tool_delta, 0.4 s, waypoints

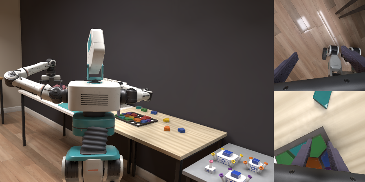R -131 619 2083, 1 100 -1, -16 1 99, 44. L -623 429 1789, 0 100 0, 92 0 40, 128. Base. Camera 656, 1 19 98, 100 -5 0

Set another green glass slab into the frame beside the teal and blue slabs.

R500501503500500500510 L500500500500500500500 B500500500
